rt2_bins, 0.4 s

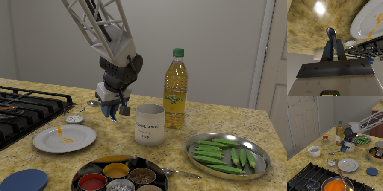R 917 124 78, 26 33 -91, -79 61 -1, 14. Camera 215 -189 376, 92 26 -30, 28 -96 4

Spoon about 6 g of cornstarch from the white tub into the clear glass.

0 98 77 167 120 134 145 254
